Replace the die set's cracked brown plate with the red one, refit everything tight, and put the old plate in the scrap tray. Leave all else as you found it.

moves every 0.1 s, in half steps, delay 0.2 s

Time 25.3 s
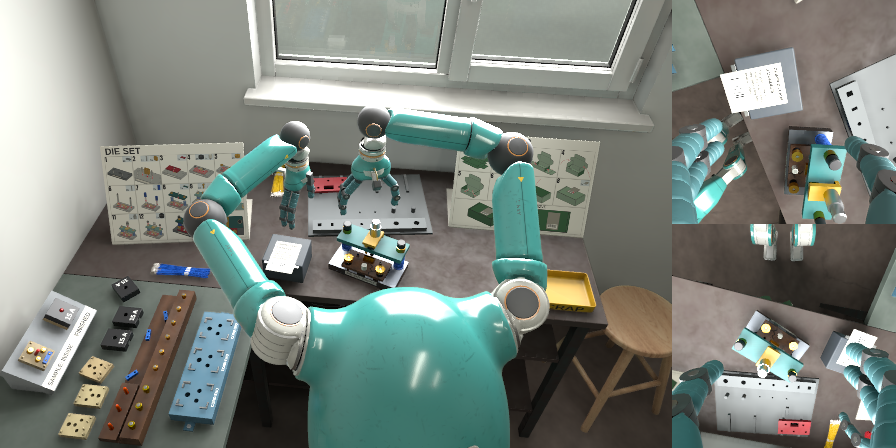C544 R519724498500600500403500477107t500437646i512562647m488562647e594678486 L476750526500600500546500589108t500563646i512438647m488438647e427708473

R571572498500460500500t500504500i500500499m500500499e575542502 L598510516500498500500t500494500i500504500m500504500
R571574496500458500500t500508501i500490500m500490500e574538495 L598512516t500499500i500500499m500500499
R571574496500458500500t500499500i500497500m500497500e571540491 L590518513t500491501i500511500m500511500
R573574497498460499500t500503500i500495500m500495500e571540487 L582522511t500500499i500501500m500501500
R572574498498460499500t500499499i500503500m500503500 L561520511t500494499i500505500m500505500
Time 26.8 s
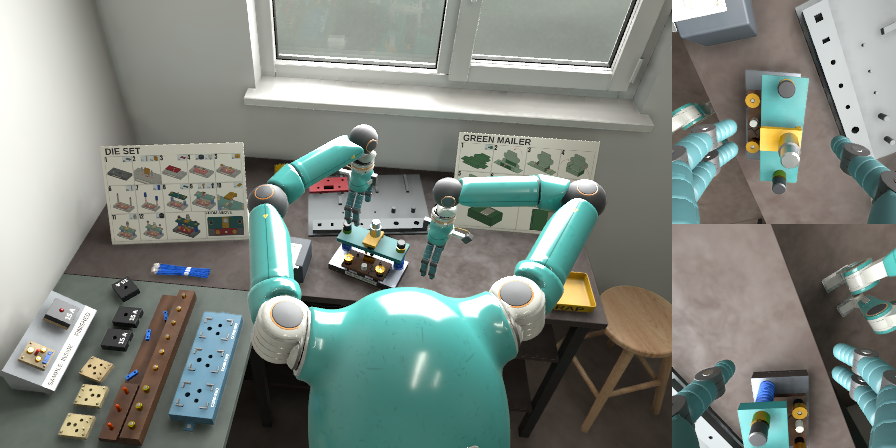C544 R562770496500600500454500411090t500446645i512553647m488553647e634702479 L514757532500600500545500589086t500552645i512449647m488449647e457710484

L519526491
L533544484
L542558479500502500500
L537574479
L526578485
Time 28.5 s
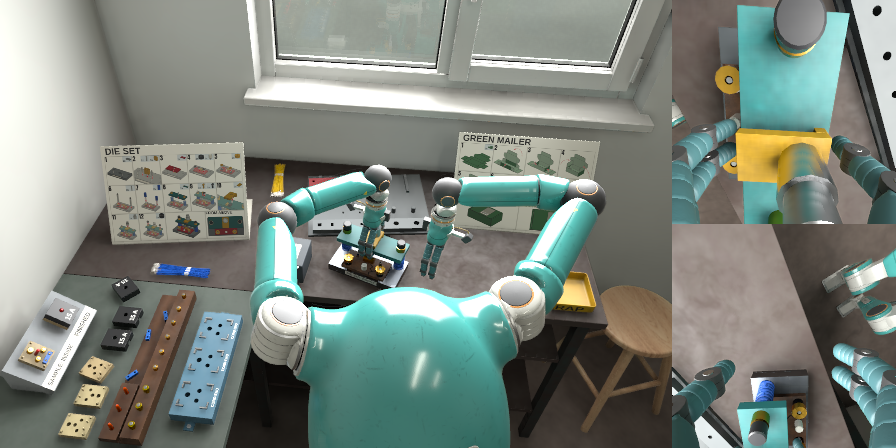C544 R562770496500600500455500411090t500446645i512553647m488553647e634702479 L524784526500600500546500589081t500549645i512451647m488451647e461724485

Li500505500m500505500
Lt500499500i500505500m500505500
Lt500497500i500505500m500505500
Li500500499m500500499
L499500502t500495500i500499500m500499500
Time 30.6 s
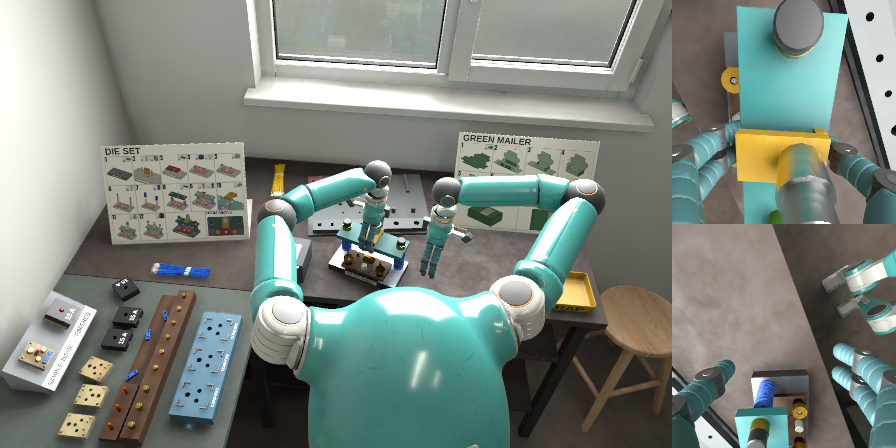C544 R562770497500600500455500411090t500446645i512553647m488553647e634702479 L523778526499600500546500589065t500541645i512459646m488459646e461721485

L501438498
L501444498
L500448500
L500452500
L501466498
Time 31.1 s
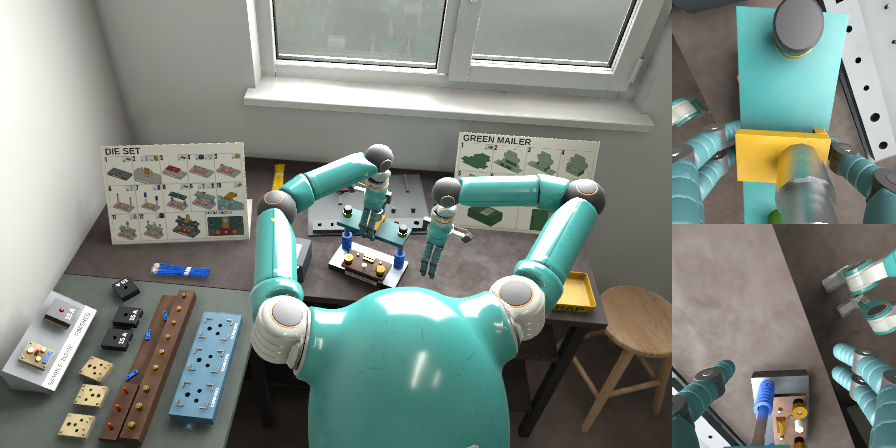C544 R562770497500600500455500411090t500446645i512553647m488553647e634702479 L523766527499600500546500589065t500541645i512459646m488459646e461714485

L501478498
hold
hold
Rt500509500i500492500m500492500 L489486495
Rt500513500i500488500m500488500 L477478492
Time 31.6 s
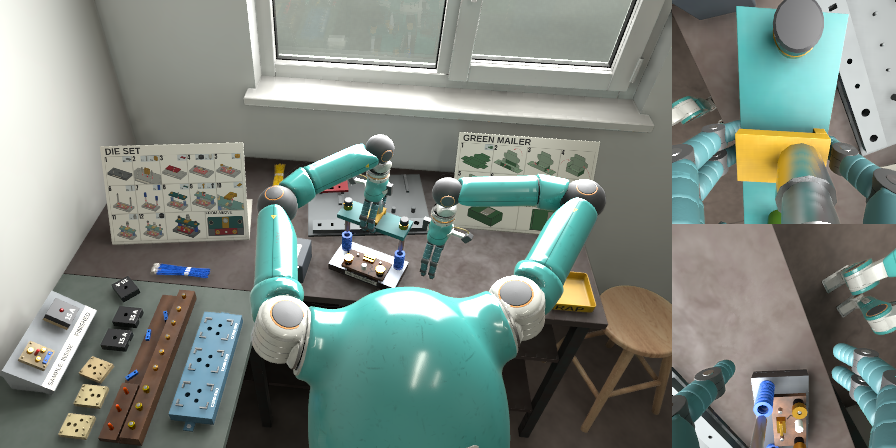C544 R562770497500600500455500411090t500446645i512553647m488553647e634702479 L523761526499600500546501589065t500541645i512459646m488459646e462712485

Ri500488500m500488500 L462468488
Rt500506500i500488500m500488500 L448460484
Rt500503500i500488500m500488500 L431452479
R498500499500506500500t500504500i500488500m500488500 L418450474
R486500503500528500500t500510500i500488500m500488500 L410454470
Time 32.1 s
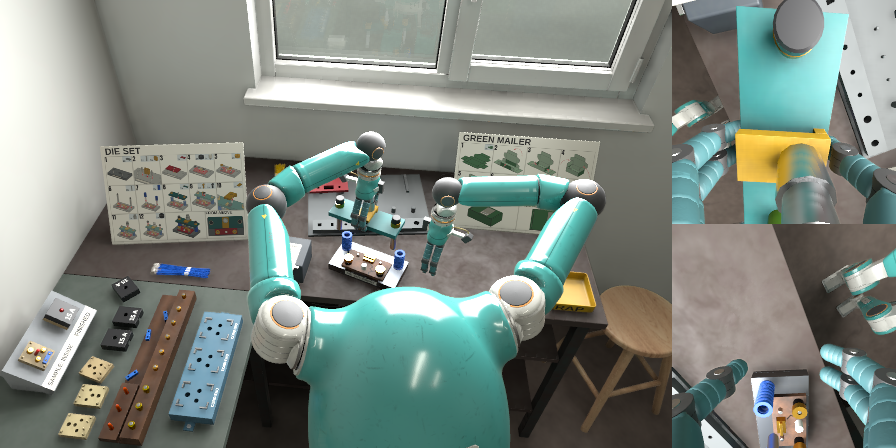C544 R562770497500600500455500411063t500458646i512538647m488538647e634702479 L514756524499600500546500589065t500541645i512459646m488459646e450709483

R473502508500554500500t500512500i500495500m500495500e472494519 L408460467e415476464
R464502513500574500500t500512500i500495500m500495500 L406472466e413468454
R458502517500586500500t500505499i500494499m500494499 L405480464e412476447
R456502516500592500500t500519494i500482495m500482495 L405486462e417490445
R456502516500594500500t500506499i500496499m500496499 L405490464e422498443
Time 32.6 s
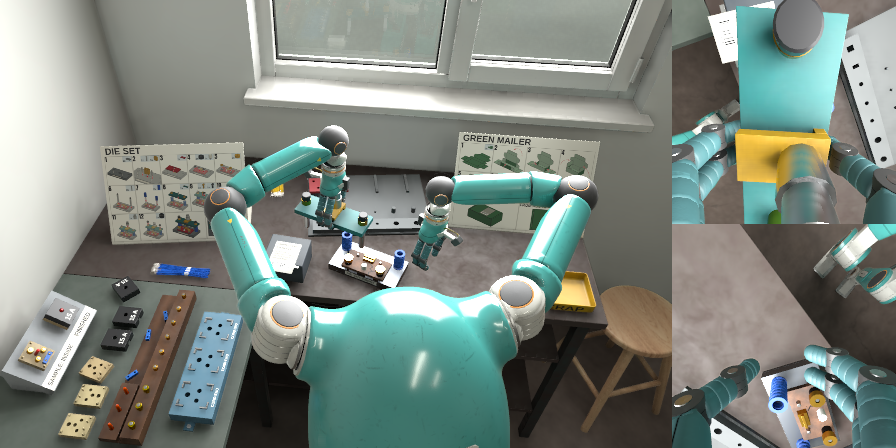C544 R556770499499600500422499438036t500472646i512525647m488525647e627701483 L489748516500600500546500589065t500541645i512459646m488459646e427704472

R456502516500592500500t500498501i500505501m500505501 L405490464e426498438
R458504517500592500500t500493503 L405490462e431496433
R458502517502592501500 L405490462e435496429
R456502516502592501500 L405490464e441494425
R456502516500592500500 L406490464e448492423
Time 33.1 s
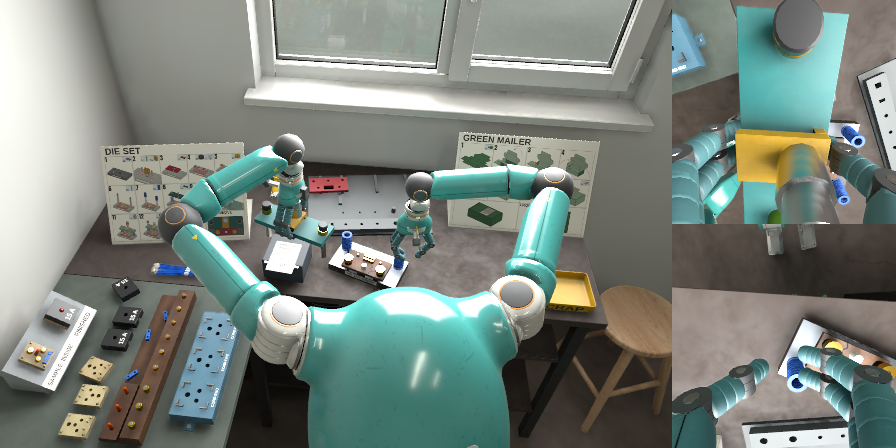C544 R544771504499600500402499518030t500476645i512523646m488523646e616701489 L464747506500600500546500589065t500541645i512459646m488459646e407704455

R459502515500592500500 L410490466e456490425
R459502515502592501500 L422490469e464490430
R458502517502592501500 L435490474501500503500e474492443
R456504516500592500500 L452490480e483492458
R456506516500592500500 L471492487e490492472
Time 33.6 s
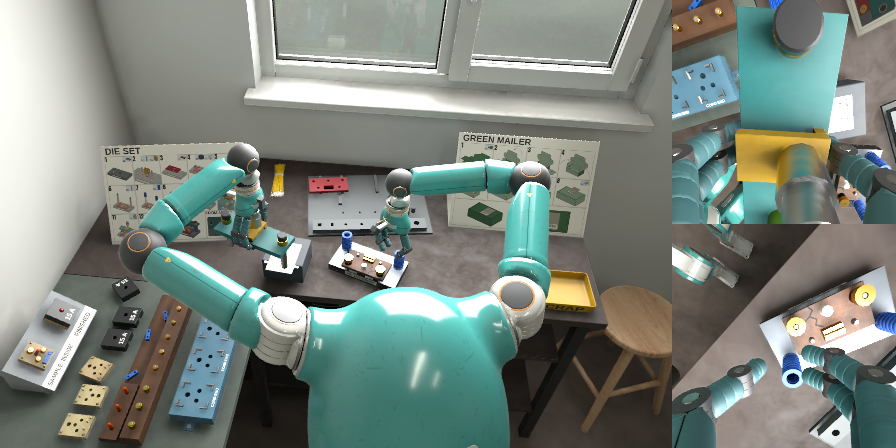C544 R531772509499600501457499590032t500475646i512524646m488524646e604700493 L438747496500600500546500589065t500541645i512459646m488459646e396702436

R458508517502592501500 L487492494
R461510516502592501500
R461514516501592503500
R461520514499592502500e455506505
R461522514500592500500e454502502 L501490498
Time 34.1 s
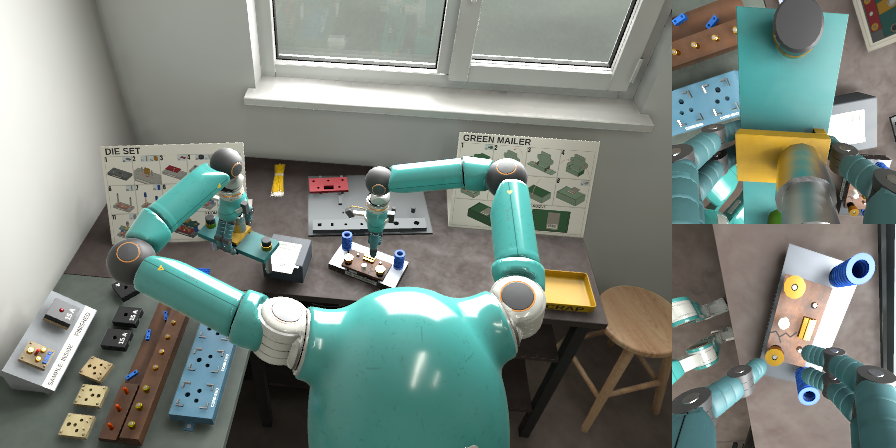C544 R521774513500600501531499595032t500475646i512524646m488524646e591701495 L434747495499600500546501589065t500541645i512459646m488459647e395701433

R463522515502592501500e454504502
R464526513500592500500e456510501
R464520513502590501500e459512500
R468518513502580501500e461510499
R474518511499566502500e466508498
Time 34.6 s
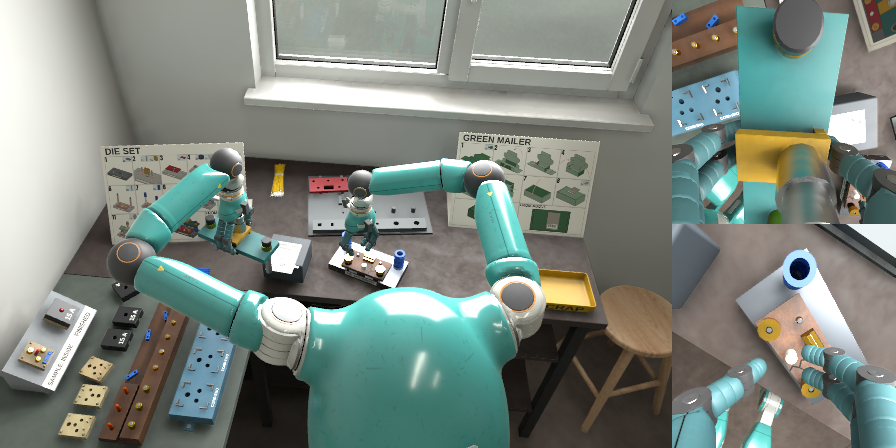C544 R510780517500600500592500539032t500475646i512524646m488524646e578703496 L434747495499600500546501589065t500541645i512459646m488459646e395701432

R484508506499540502500
hold
R501498498502502501500
hold
hold
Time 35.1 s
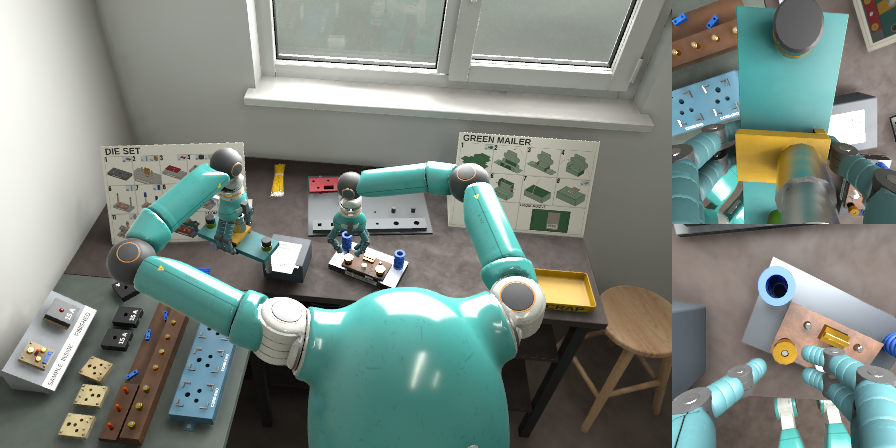C544 R505783519499600500600501500032t500475646i512524646m488524646e574704495 L434747495499600500546501589065t500541645i512459646m488459646e395701433

hold
hold
L503490499
R503498499
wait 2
R501500498
hold
